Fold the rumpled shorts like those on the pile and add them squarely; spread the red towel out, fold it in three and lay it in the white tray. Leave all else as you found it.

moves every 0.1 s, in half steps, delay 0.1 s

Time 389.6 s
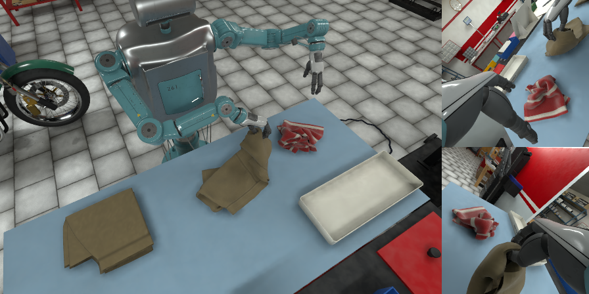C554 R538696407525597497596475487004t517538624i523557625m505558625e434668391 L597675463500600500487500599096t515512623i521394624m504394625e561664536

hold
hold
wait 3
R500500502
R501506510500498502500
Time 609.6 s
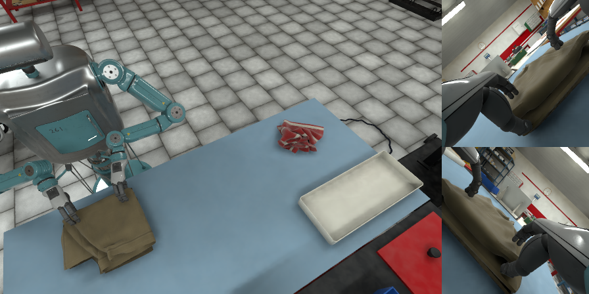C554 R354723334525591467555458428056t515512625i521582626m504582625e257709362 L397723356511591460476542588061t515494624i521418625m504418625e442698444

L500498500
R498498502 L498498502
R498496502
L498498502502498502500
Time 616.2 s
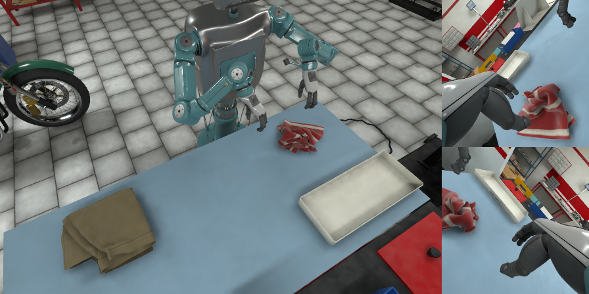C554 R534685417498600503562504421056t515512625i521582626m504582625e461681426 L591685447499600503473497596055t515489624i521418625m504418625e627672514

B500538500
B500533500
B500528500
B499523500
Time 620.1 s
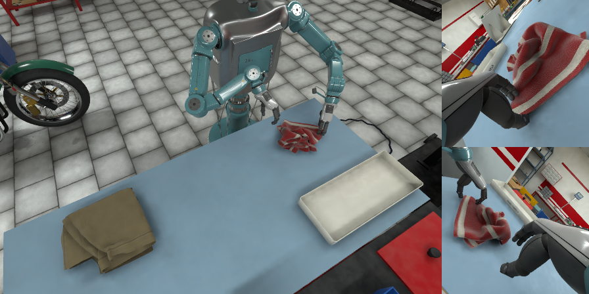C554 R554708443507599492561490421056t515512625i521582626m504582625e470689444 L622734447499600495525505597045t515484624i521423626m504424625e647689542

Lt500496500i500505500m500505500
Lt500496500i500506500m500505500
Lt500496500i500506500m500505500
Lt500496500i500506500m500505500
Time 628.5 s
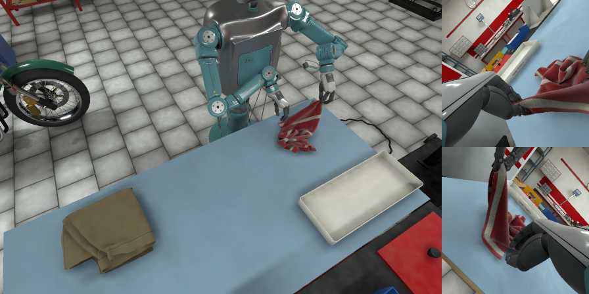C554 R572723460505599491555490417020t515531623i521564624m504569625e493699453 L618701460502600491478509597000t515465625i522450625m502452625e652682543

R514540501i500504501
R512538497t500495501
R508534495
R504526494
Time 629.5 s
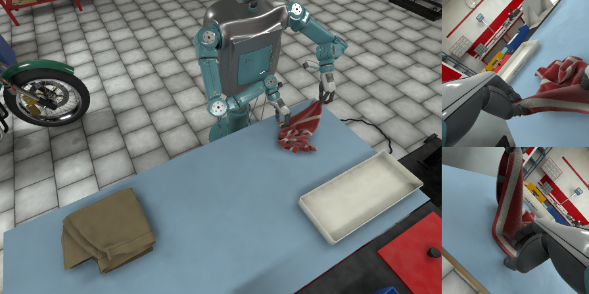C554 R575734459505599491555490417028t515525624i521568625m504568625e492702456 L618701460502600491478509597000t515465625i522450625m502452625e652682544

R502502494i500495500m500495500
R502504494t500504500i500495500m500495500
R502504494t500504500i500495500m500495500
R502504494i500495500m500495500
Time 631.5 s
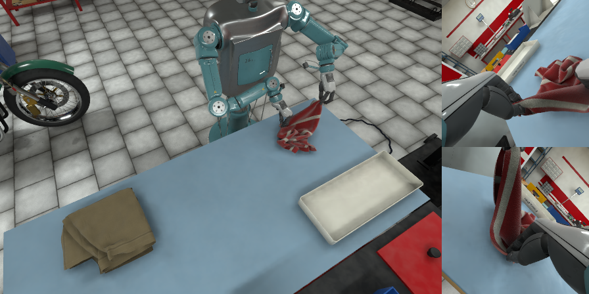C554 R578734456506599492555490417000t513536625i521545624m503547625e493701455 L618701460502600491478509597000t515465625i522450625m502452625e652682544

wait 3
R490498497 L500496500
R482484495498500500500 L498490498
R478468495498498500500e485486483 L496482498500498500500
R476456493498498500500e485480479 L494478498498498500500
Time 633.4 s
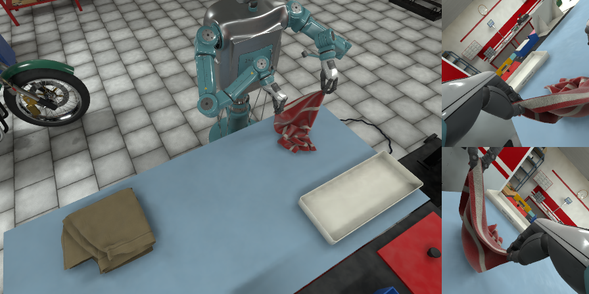C554 R563695443511598484558480421000t513537625i521545624m502547625e484684440 L614681457505598483473518595000t515465625i522450625m502452625e650676532

R490440465496498498500 L497470490496498498500
R494440464496498498500 L497472490494498500500
R497442460496498498500 L497472490494498500500
R499444460 L497470490496498498500
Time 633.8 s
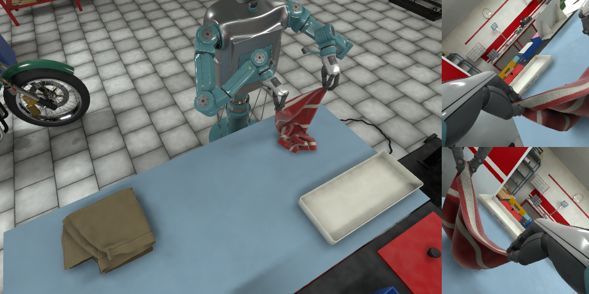C554 R561683436513597482559477422000t513537625i521545624m502547625e482677437 L613675455506598479472521594000t515465625i522450626m502451625e650673528

R499446460496500496500 L497472490496498498500
R500452464e495468488 L497476492496498500500
R502460470496498498500 L497480492496498500500
R501470478 L498484494
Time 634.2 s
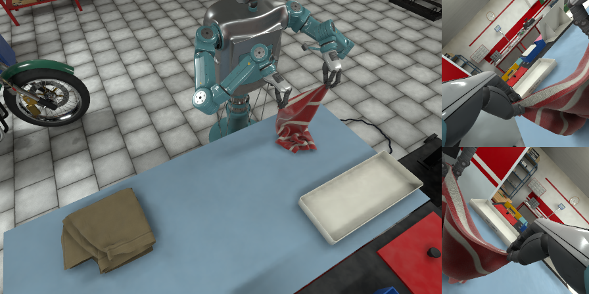C554 R561673428515597480558475423000t513537625i521545624m502547625e482672435 L613670453507597477471524593000t515465625i522450626m502451625e649671525

R501484486
hold
L500500500
hold
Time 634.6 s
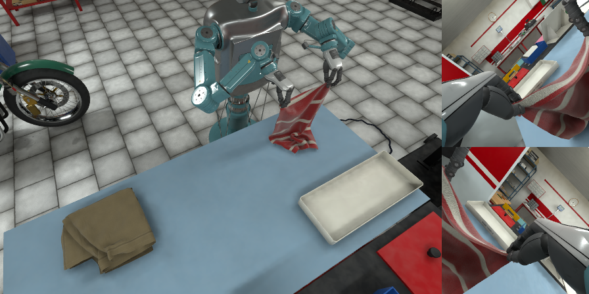C554 R561669425515597479559474424000t513537625i521545624m502547625e482670434 L613668452507597476471525592000t515465625i522450626m502451625e648670524

hold
hold
hold
R500502502
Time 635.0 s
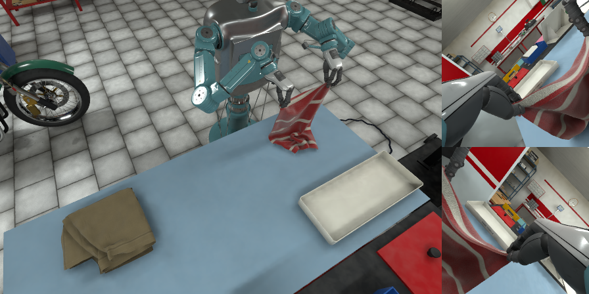C554 R561669425515597479559474424000t513537625i521545624m502547625e482670434 L613668452507597476471525592000t515465625i522450626m502451625e648670524

hold
hold
hold
hold
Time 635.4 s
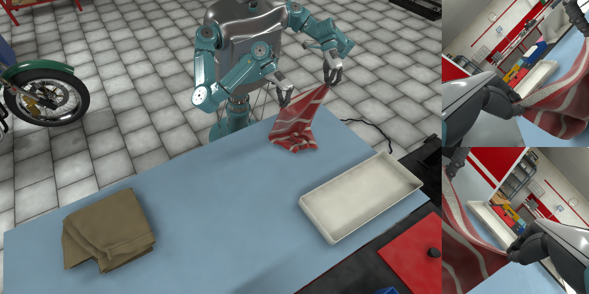C554 R561669425515597479559474424000t513537625i521545624m502547625e482670434 L613668452507597476471525592000t515465625i522450626m502451625e648670524

hold
hold
hold
hold
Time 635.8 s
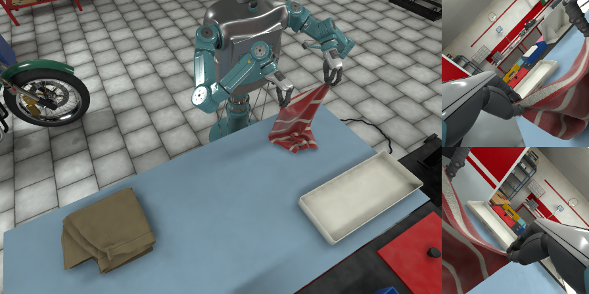C554 R561669425515597479559474424000t513537625i521545624m502547625e482670434 L613668452507597476471525592000t515465625i522450626m502451625e648670524

hold
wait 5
R500488496498500498500 L500488498496500500500
R499474492496500496500 L502476494492500498500
R499460488492500494500 L505464490490500495500
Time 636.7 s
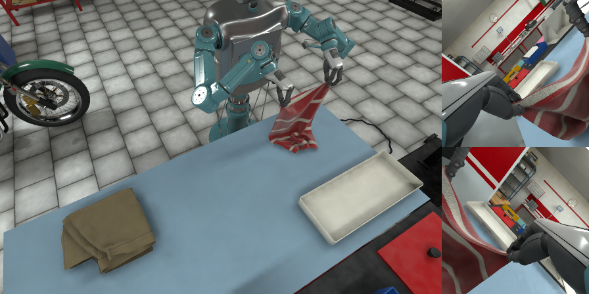C554 R561667425516596478559473424000t513537625i521545624m502547625e482669434 L613666451508596474471527592000t515465625i522450626m502451625e648669524

R499452486491500491500 L505456488488500495500
R499444484489500491500 L505446488486500497500
R499438482489500491500 L505442486484500497500
R499436480489500489500 L505438484482500495500
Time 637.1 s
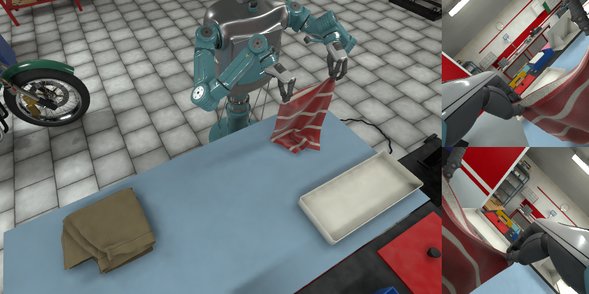C554 R561657421522593471557464426000t513537625i521545624m502547625e482665433 L614656449510593466472536589000t515464625i522450626m502451625e648666522

R497438480487500489500 L503438484482500495500
R497438480487500489500 L503438484484500495500
R497438480487500489500 L503440484484500495500e501468490
R497436480487500489500 L503440482482500495500t504468486
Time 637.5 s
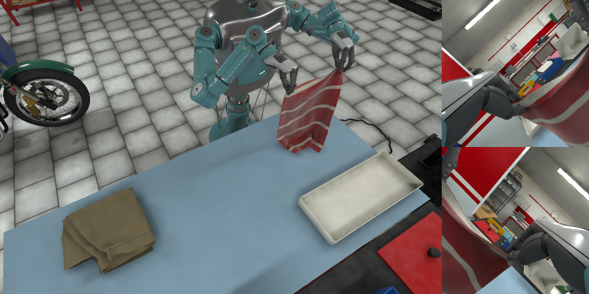C554 R561641416530588462553452431000t513537625i521545624m502547625e482659431 L615641444514588454474548583000t515464625i522450626m502451625e648658518

R495438480485500489500 L503438482482498493500
R495438480485500489500e492474498 L501438482482500493500
R495440480487500489500e492474498 L499440482482500495500
R495442480487500489500 L499442482482500495500
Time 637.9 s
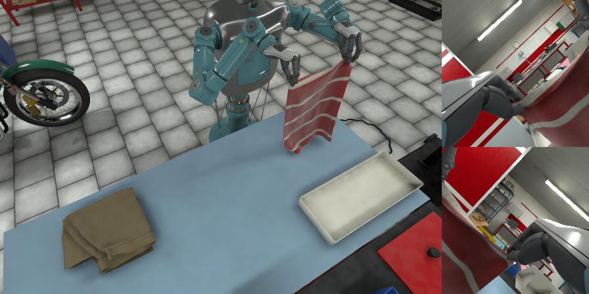C554 R560628411536581453549441436000t513537625i521545624m502547625e481653430 L615628440518580443476560576000t515464625i522450626m502451625e647653516

R495450482487500491500 L499450484486500495500
R495460484490500493500 L497458486488500497500
R497470490492500494500 L499470490490500497500
R500484496 L500482496
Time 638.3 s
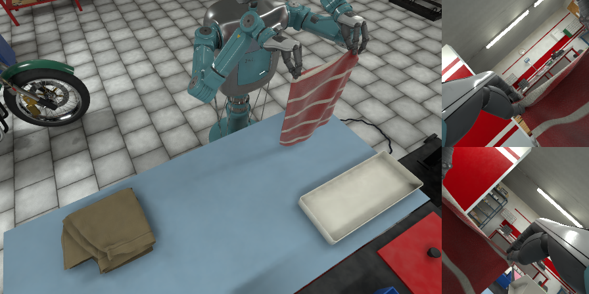C554 R560619408541575448546434441000t513538625i521545624m502548625e480651430 L615619437520574436477567571000t515464625i522450626m502451625e645649513

R500494498
L500500500
hold
hold
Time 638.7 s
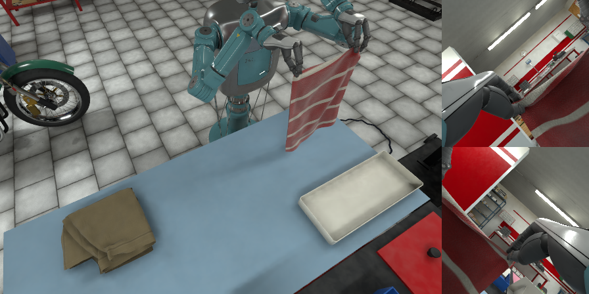C554 R560618408541574447545433441000t513538625i521545624m502548625e480651430 L615618437520574436478567571000t515464625i522450626m502451625e645649513

hold
hold
L498500500
hold
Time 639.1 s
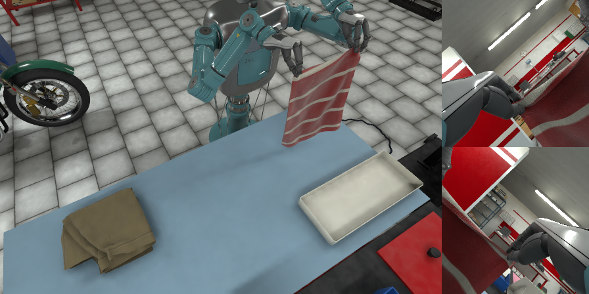C554 R560618408541574447545433441000t513538625i521545624m502548625e480651430 L615618437520574436478567571000t515464625i522450626m502451625e645649513

hold
hold
hold
hold
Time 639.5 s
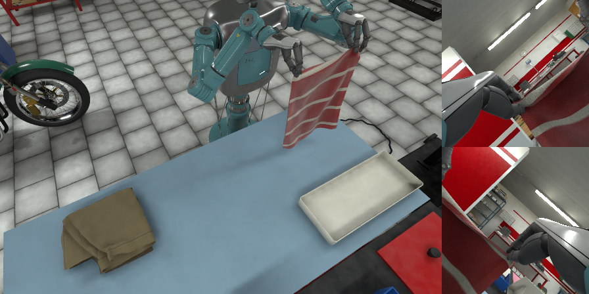C554 R560618408541574447545433441000t513538625i521545624m502548625e480651430 L615618437520574436478567571000t515464625i522450626m502451625e645649513

hold
hold
hold
hold
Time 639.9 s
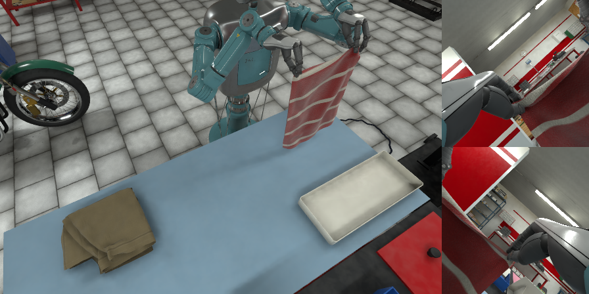C554 R560618408541574447545433441000t513538625i521545624m502548625e480651430 L615618437520574436478567571000t515464625i522450626m502451625e645649513

hold
hold
hold
hold
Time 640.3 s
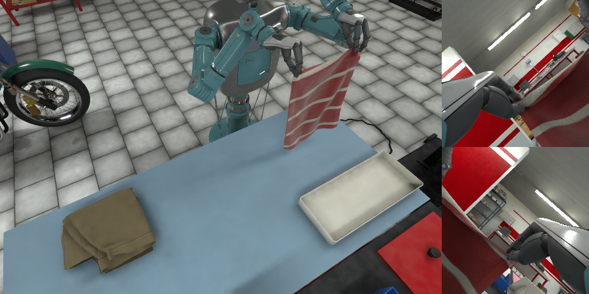C554 R560618408541574447545433441000t513538625i521545624m502548625e480651430 L615618437520574436478567571000t515464625i522450626m502451625e645649513

hold
hold
hold
hold
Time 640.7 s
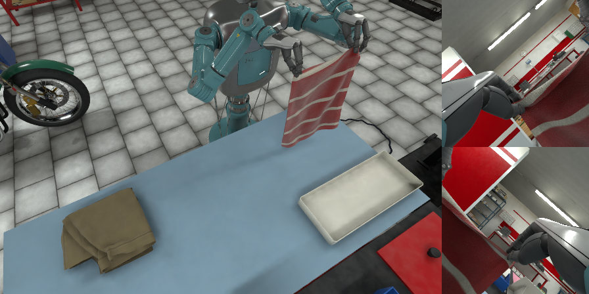C554 R560618408541574447545433441000t513538625i521545624m502548625e480651430 L615618437520574436478567571000t515464625i522450626m502451625e645649513

hold
hold
hold
hold
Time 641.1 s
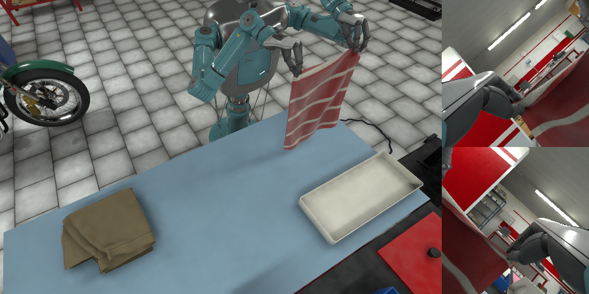C554 R560618408541574447545433441000t513538625i521545624m502548625e480651430 L615618437520574436478567571000t515464625i522450626m502451625e645649513

hold
hold
hold
hold
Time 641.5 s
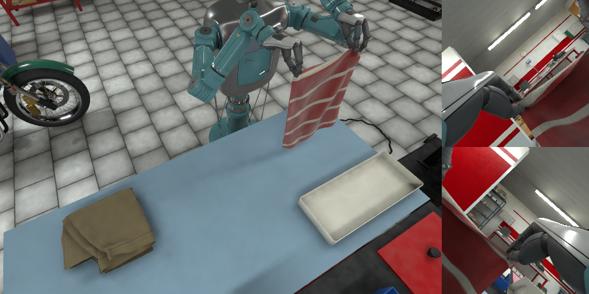C554 R560618408541574447545433441000t513538625i521545624m502548625e480651430 L615618437520574436478567571000t515464625i522450626m502451625e645649513

hold
hold
hold
hold
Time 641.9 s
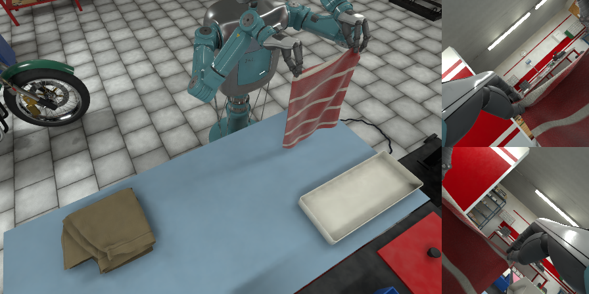C554 R560618408541574447545433441000t513538625i521545624m502548625e480651430 L615618437520574436478567571000t515464625i522450626m502451625e645649513

hold
hold
hold
hold
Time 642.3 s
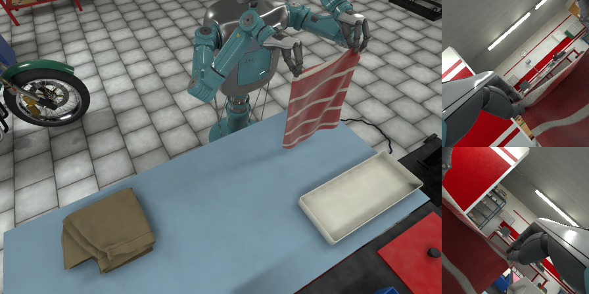C554 R560618408541574447545433441000t513538625i521545624m502548625e480651430 L615618437520574436478567571000t515464625i522450626m502451625e645649513

hold
hold
hold
hold
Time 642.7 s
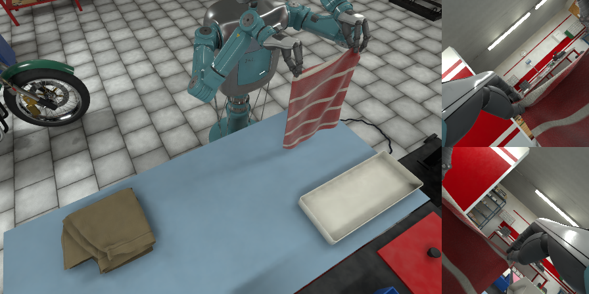C554 R560618408541574447545433441000t513538625i521545624m502548625e480651430 L615618437520574436478567571000t515464625i522450626m502451625e645649513

hold
hold
hold
hold
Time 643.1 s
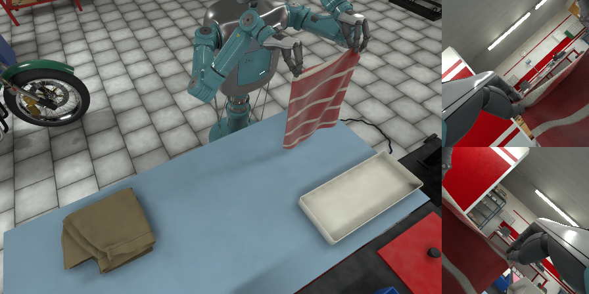C554 R560618408541574447545433441000t513538625i521545624m502548625e480651430 L615618437520574436478567571000t515464625i522450626m502451625e645649513

hold
hold
hold
hold
B500498500
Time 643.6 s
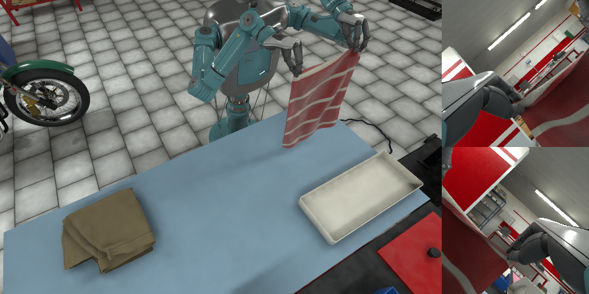C554 R560618408541574447545433441000t513538625i521545624m502548625e480651430 L615618437520574436478567571000t515464625i522450626m502451625e645649513

B500493500
L498500500 B501483500
B501473499
B502464499
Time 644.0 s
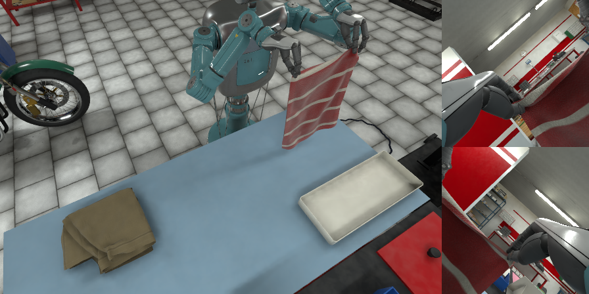C554 R557618406541574447545433441000t513538625i521545624m502548625e477651429 L613618435520574436478567570000t515464625i522450626m502451625e642649511

B502455499
B502448499
B502442499
B503438499
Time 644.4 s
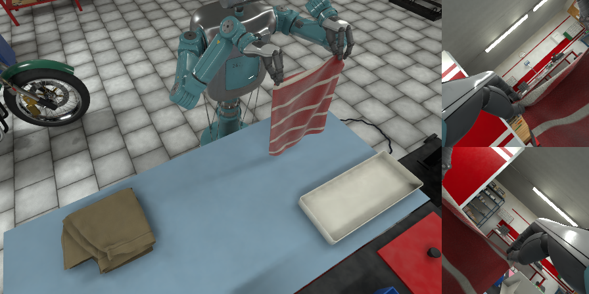C554 R540618396541574447545433441000t513538625i521545624m502548625e461651419 L596618425520574436478567571000t515464625i522450626m502451625e626649502

B503435499
B503433499
B503432498
B503433498
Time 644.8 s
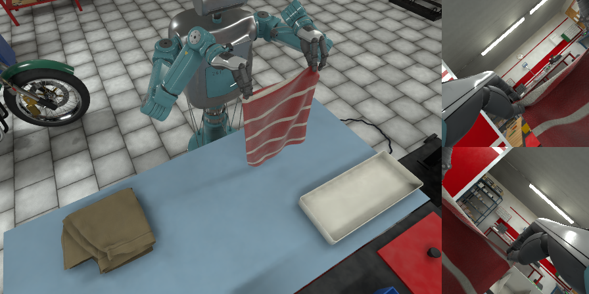C554 R515618382541574447545433441000t513538625i521545624m502548625e436651405 L571618411520574436478567571000t515464625i522450626m502451625e601649487

B502436499
B502441499
B502446499
B502453499
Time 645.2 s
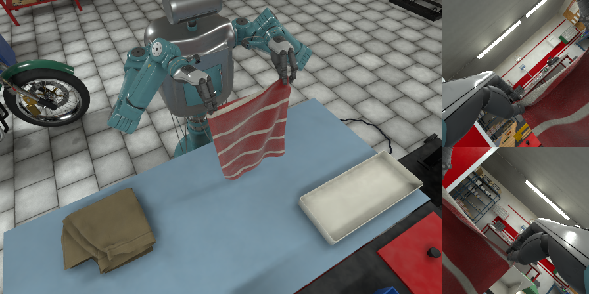C554 R487618366540574447545433441000t513538625i521545624m502548625e406651389 L543618395520574436479567571000t515464625i522450626m502451625e572649469

B502461499
B502469499
B501478500
B500488500
